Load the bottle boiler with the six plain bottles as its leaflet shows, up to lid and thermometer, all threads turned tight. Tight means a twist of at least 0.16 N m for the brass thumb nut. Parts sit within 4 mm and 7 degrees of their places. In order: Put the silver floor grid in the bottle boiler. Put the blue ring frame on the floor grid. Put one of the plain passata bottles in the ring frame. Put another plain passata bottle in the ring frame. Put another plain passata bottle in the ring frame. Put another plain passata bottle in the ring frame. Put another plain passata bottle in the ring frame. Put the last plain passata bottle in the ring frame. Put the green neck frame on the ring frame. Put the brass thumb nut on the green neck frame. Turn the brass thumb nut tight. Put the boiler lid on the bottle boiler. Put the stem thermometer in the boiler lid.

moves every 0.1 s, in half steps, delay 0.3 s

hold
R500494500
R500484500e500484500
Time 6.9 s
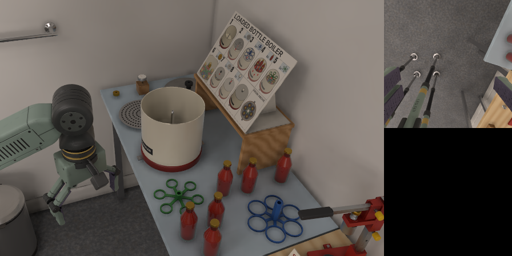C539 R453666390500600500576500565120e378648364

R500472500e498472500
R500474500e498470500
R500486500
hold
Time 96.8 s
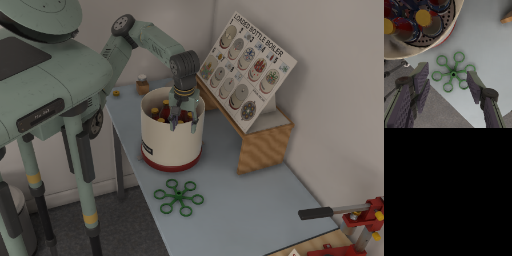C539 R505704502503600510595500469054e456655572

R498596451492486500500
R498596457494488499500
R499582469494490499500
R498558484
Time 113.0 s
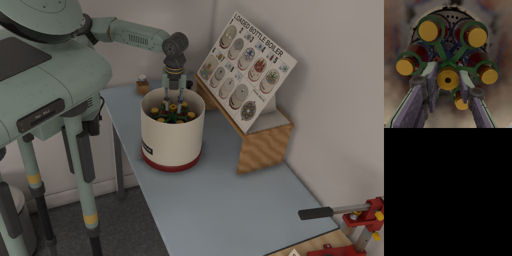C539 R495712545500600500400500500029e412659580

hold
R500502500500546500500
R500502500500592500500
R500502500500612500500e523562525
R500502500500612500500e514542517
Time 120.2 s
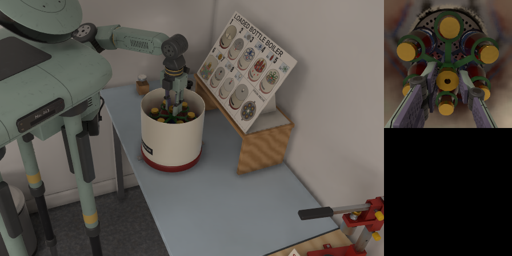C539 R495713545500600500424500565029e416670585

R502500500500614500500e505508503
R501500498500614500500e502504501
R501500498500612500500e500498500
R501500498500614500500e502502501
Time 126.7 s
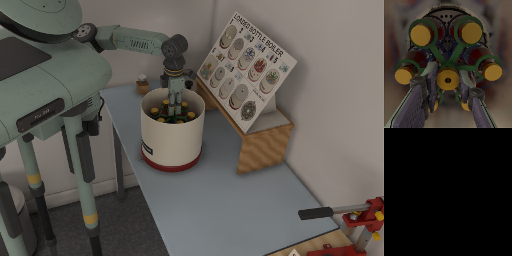C539 R495713545501600500474500597029e416670585

R500500498500616500500e498500500
R500500498500612500500e500500500
R500500498500614500500e500496498
R500500498500612500500e502502500
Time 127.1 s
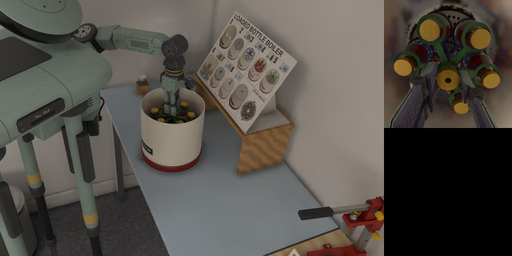C539 R495713545500600500546500589029e416670585

R500500498500614500500e500496498
R500500498500614500500e502500500
R500500498500612502500e502500501
R500500498500612502500e507510504
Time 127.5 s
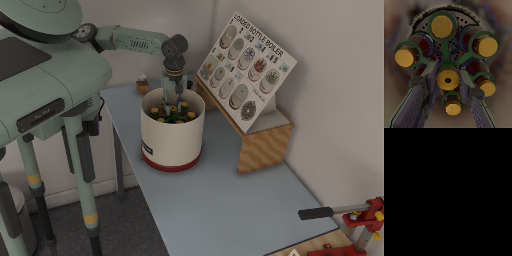C539 R495714545501600500599499517029e416670585

R500500498498616500500e502506501
R500500498498614500500e500496498
R500500498500614500500e502500500
R500500498500612500500e500498500
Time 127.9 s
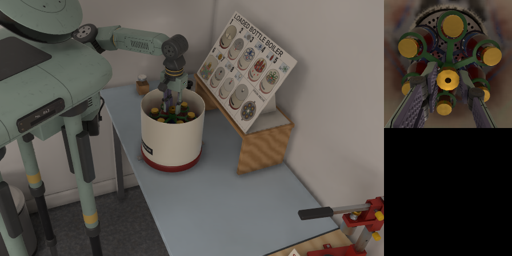C539 R495714545500600500580500440029e416671585

R500500498500614500500e507510502
R500500498500606500500
R500500498500568500500
hold
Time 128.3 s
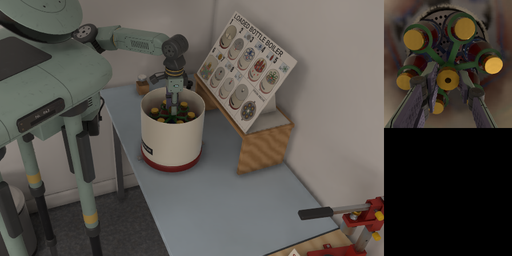C539 R495714545500600500509500400029e416671585

hold
R500500498500500500500
R500500498500492500510
R500500498500454500500
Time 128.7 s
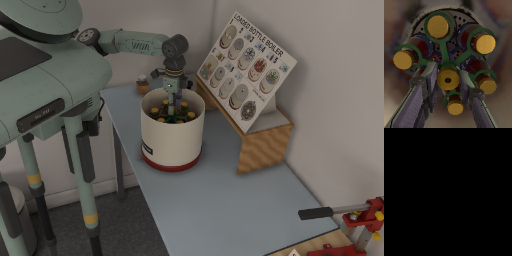C539 R495714545500600500469500405029e418675586

R500500500500412500500e482454486
R500500500500390500500
R500500500500388500500
R500500500500386500500
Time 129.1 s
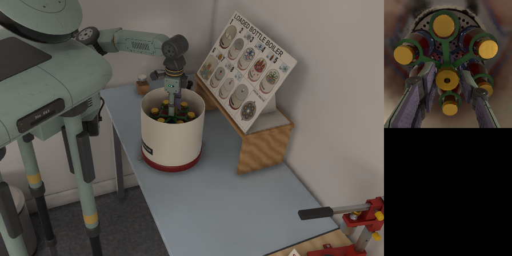C539 R495714545500600500491500400039e417674586

R500500502500388500500e489472488
R500500500500386500500e496496499
R500500500500386500500e500504502
R500498500500388500500e500504502
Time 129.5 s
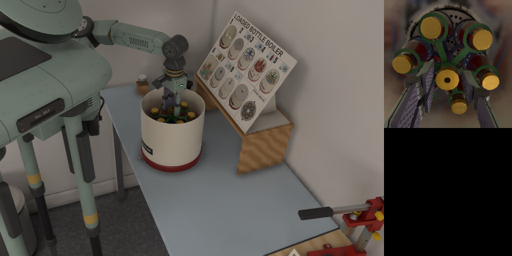C539 R495714545500600500566500425039e413662582

R500498500500388500500e500504502
R500500500500388500500e498498499
R500502500500386500500e498502500
R500500500500386500500e498498499
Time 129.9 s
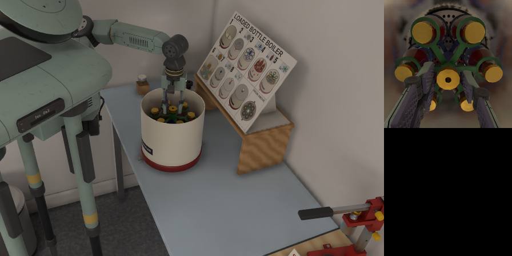C539 R495714545500600500600500498039e413662582

R500500500500388500500e500498500
R500500500500386500500e503508503
R500500500500386500500e500504502
R500500500500388500500e500500500
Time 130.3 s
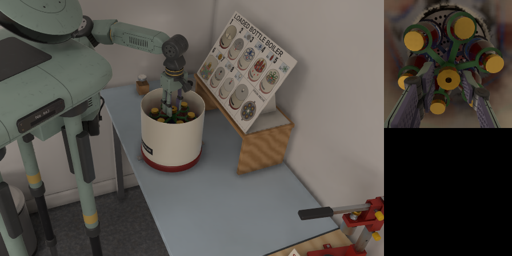C539 R495714545500600500570500572039e413662581

R500500500500388500500e500500500
R500500500500386500500e499494496
R500500500500388500500e500500500
R500500500500388500500e500494498
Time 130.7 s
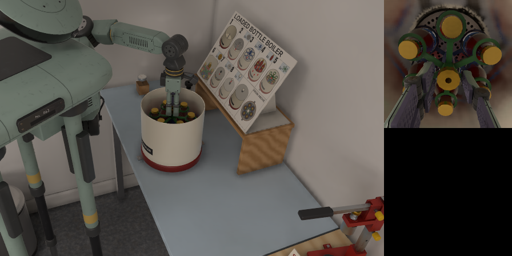C539 R495714545500600500505500600039e413662582

R500500500500388500500e501496498
R500500500500386502500e505506503
R500500500500388500500e502504501
R500500500500386500500e500500500
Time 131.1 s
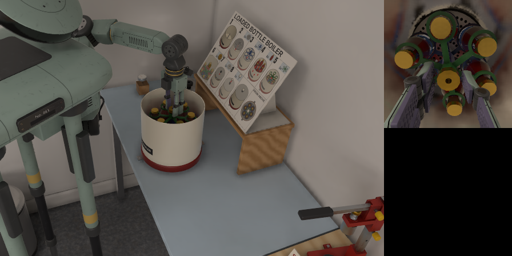C539 R495714545500600500423500563039e413661581

R498500500500386500500e500500500
R500500500500386500500e499492496
R500500500500402500483
R500500500500478500500e500498498
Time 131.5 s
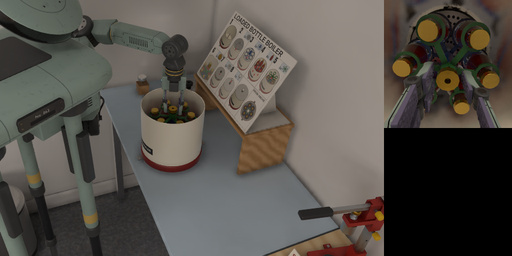C539 R495714545500600500401500486039e413661581

R500500500500562500500
R500500500500604500500
R500500498500612500500e522560523
R500500498500616500500e516540515
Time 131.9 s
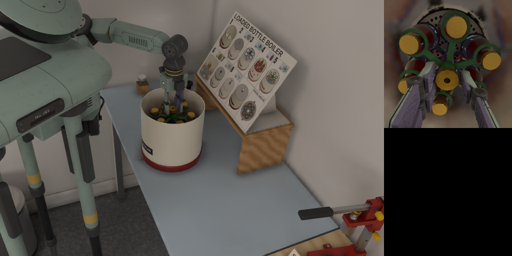C539 R495714545500600500413500450032e412659581

R500500500500614500500e508520506
R500500500500614500500e500500500
R500500500500614500500e500502500
R500500498500614500500e500500500
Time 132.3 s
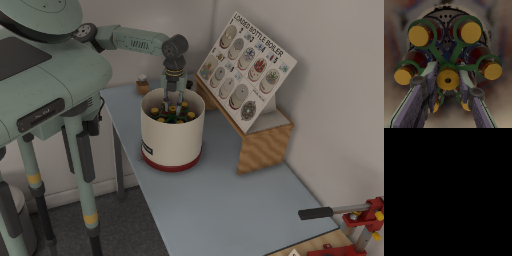C539 R495714545500600500404500528029e416670585

R500500498500612500500e500496498
R500500498500614500500e502500500
R500500500500614500500e500496498
R500500500500616500500e502500500
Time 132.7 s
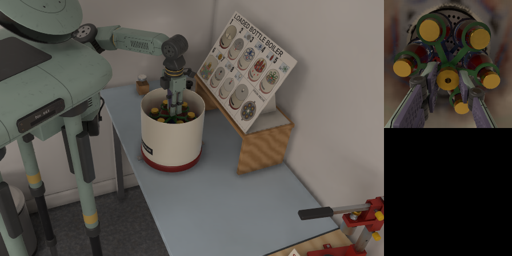C539 R495714545501600500456500590029e416671585

R500500498500612500500e502500500
R500500498500612500500e505508503
R500500498500614500500e504504501
R500500498500614500500e502498500
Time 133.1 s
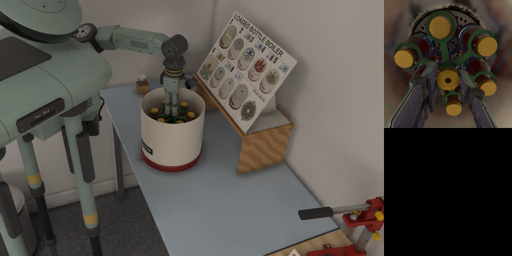C539 R495714545500600500536500593029e415670585

R500500498500614500500e502500500
R500500498500614500500e500496498
R500500498500612500500e502500500
R500500498500610500500e500500500
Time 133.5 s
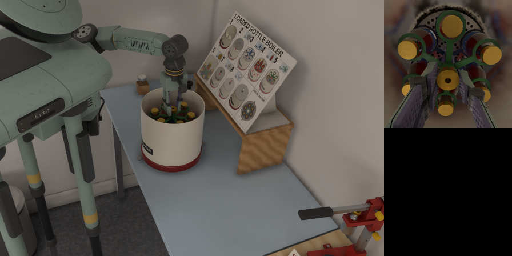C539 R495714546500600500589500546029e416671585

R500500498500612500500e500494498
R500500498500612500500e502500500
R500500498500614500500e500494498
R500500498500614500500e505508503
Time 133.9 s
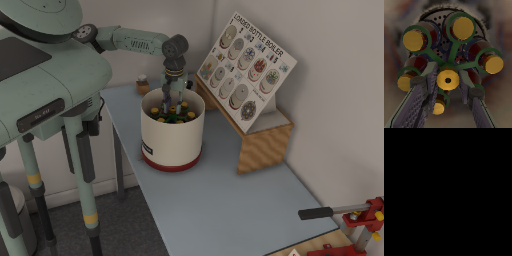C539 R495714546500600500590500457029e416671585

R500500498500614500500e502504501
R500500498500614500500e507514504
R500500498500604500500
R500500498500568500500
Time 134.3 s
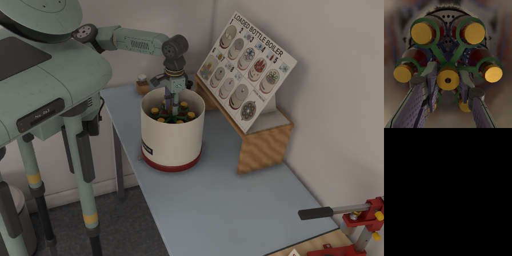C539 R495714545500600500529500404029e416671585

R500500498500528500500
hold
hold
R500500498500454500510
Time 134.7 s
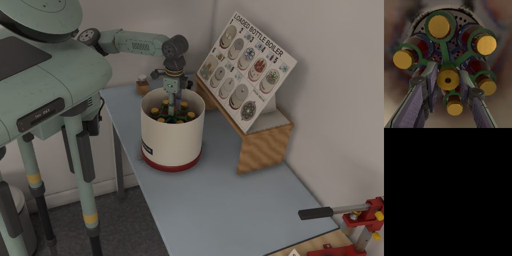C539 R495714545500600500469500405029e418676586

R500500498500408500500e480452486
R500500498500388500500
R500500500500386500500
R500500502500384500500
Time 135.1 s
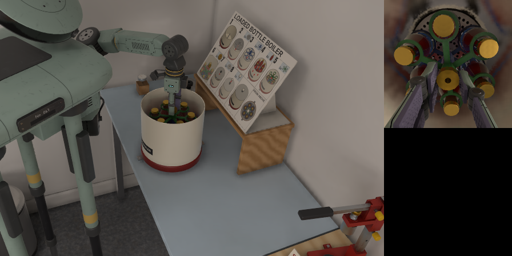C539 R495714545500600500489500401030e418675586

R500500502500386500500e489474488
R500500500500386500500e496498499
R500500500500386498500e496498499
R500498500500386500500e498500500
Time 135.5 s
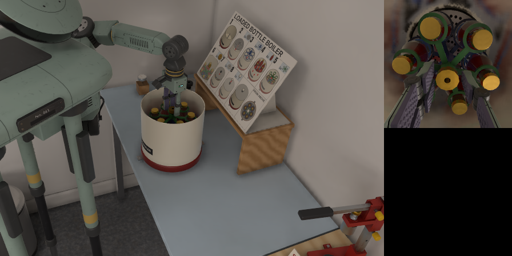C539 R495714545500600500557500418039e414663582

R498500500500388500500e498498499
R500500500500386500500e500500500
R500500500500386500500e500500500
R500500500500386500500e500504502
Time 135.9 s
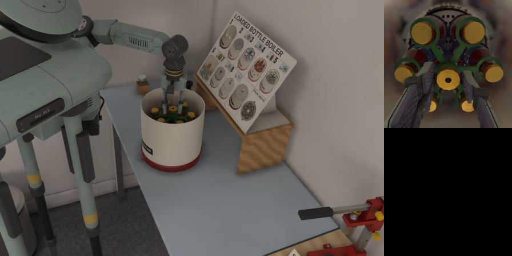C539 R495714545500600500600500497039e413662582

R500500500500388500500e500504502
R500500500500386500500e500504502
R500500500500386500500e499494496
R500500500500388500500e500500500
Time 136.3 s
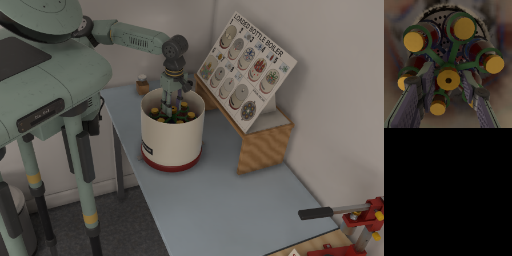C539 R495714545500600500570500572039e413662582

R500500500500386500500e500496498
R500500500500388500500e500500500
R500500500500386500500e503508503
R500500500500386500500e502504501
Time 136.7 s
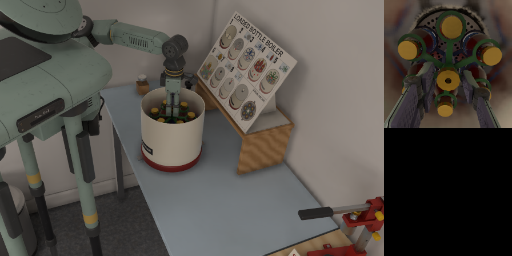C539 R495714545500600500495500600039e413662582

R500500500500386500500e502500500
R500500500500388500500e502500500
R500500500500388500500e499492496
R500500500500386500500e502500500
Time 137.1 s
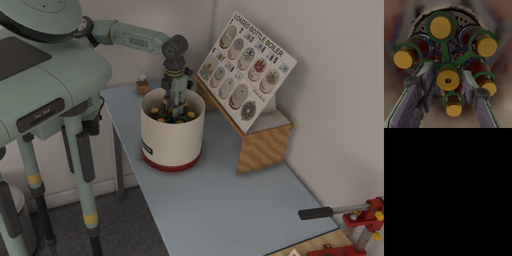C539 R495714545500600500423500564039e413662582

R500500500500386500500e499488494
R500500500500388500500e499492496
R500500500500402500482e499488494
R500500500500476500500
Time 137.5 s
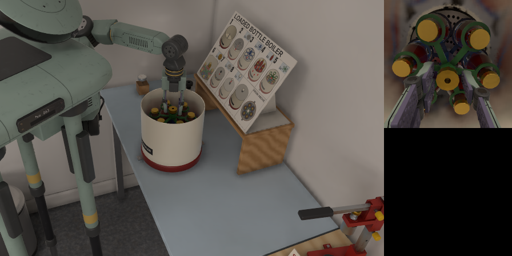C539 R495714545500600500401500486039e413662582

R500500500500562500500
R500500500500606500500e520560524
R500500498500614500500
R500500500500614500500e511528510
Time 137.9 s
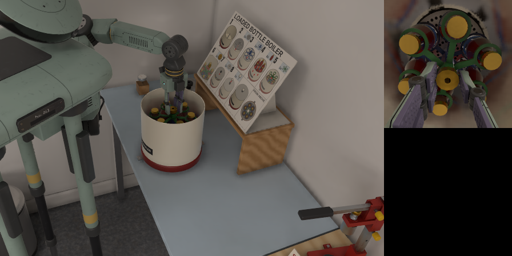C539 R495714545500600500417500444031e412660581

R500500500500612500500e505510503
R500500500500614500500e500500500
R500500500500614500500e500496498
R500500500500614500500e502500500
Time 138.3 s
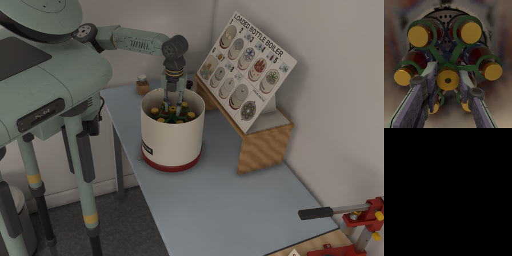C539 R495714545500600500404500529029e416670585

R500500500500614500500e502506501
R500500500500614500500e505510503
R500500500500614500500e500496498
R500500500500614500500e500500500
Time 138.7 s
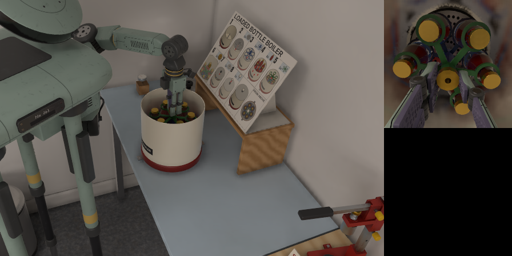C539 R495714545500600500457500590029e416670585

R500500498500612500500e500498500
R500500498500612500500e500494498
R500500498500614500500e502500500
R500500498500612500500e500496498
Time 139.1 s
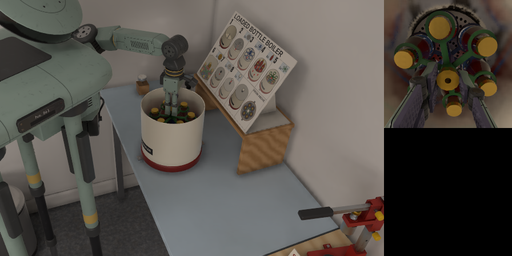C539 R495714546500600500537500593029e416671585

R500500498500612500500e500500500
R500500498500612500500e500498500
R500500498500614500500e500496498
R500500498500612500500e500500500
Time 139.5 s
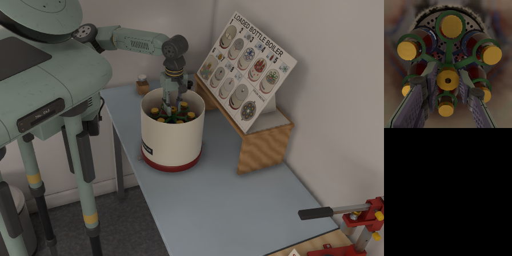C539 R495714546500600500593500536029e416671585

R500500498500616500500e500496498
R500500498500614500500e505508503
R500500498500614500500e502504501
R500500498500614500500e502504501
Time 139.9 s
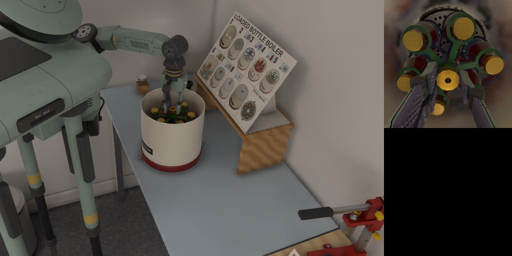C539 R495714546500600500590500457029e416670585

R500500498500614500500e500496498
R498500499500614502500
R500500500500608500500
R502500500498568500500
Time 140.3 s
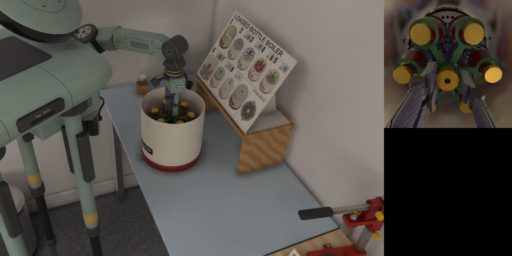C539 R495714545500600500529500404030e416671585

hold
R500500500500486500500
hold
R498500500
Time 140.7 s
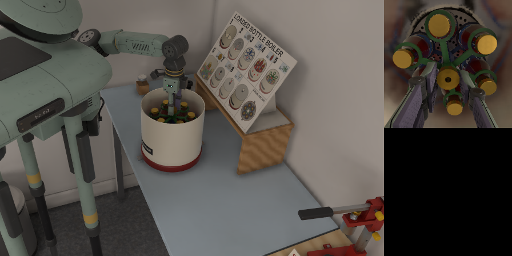C539 R495714546500600500470500405030e418676587

hold
hold
R500500498500456500510
R500500498500410500509
R500500498500392500500e479442481
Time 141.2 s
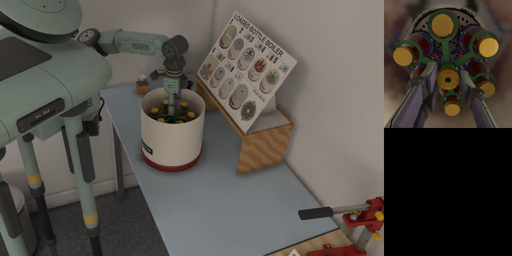C539 R495714546500600500477500403029e418676586

R500500500500398500487
hold
R502498500500496500500
R502500500500524500500
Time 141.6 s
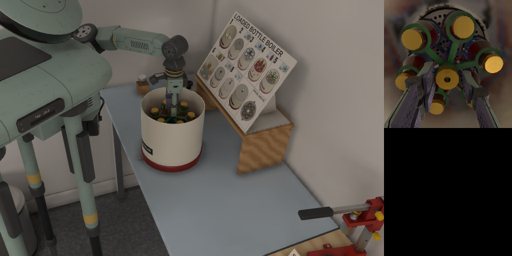C539 R495714545500600500528500404039e415669584

R500500500500530500500
R500500500500530500500
R500500500500530500500
R498500499500522500500
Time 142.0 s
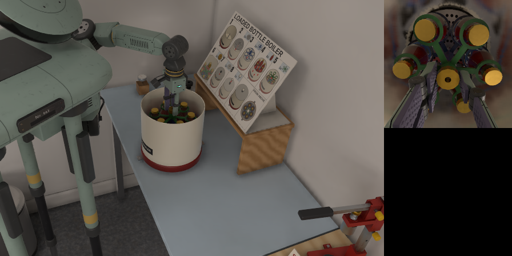C539 R495714545499600500545500410031e414666583

R498500500500516500500
R498500500500512500500
R498500500500510500500
R500500500500510500500
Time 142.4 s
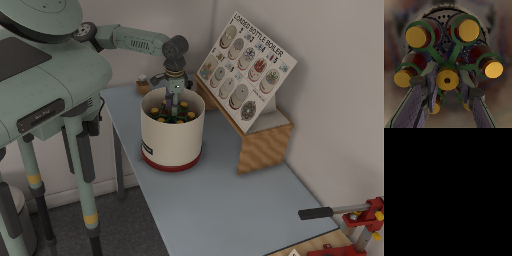C539 R495714545500600500527500404030e415669584

R500500500500512502500
R500500500500518502500
R500500500500526500500
R500500500500530498500
